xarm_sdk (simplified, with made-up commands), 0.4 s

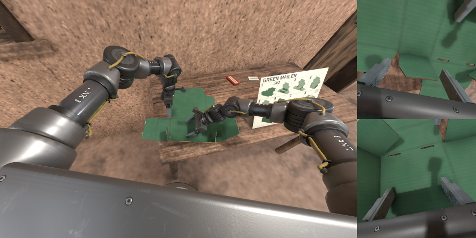R 500 7 18, -7 68 -73, 99 11 0, 95. L 606 133 54, -14 -1 -99, -99 -9 14, 100. Base. Head 8 55. Camera 119 9 649, 57 8 -82, 14 -99 0
right.set_servo_cartesian([499.8, 7.1, 18.2, 180.0, -42.9, 96.2])
right.set_gripper_position(735)
left.set_servo_cartesian([606.4, 133.4, 54.0, 171.9, 0.1, -84.8])
left.set_gripper_position(772)
base.move(0.0, 0.0, 0.0)
head.move(8.1, 54.9)

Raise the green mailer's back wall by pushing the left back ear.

right.set_servo_cartesian([498.7, 9.0, 8.2, 180.3, -42.3, 96.2])
left.set_servo_cartesian([585.2, 128.9, 66.6, 171.9, 0.1, -84.3])
head.move(7.9, 54.9)
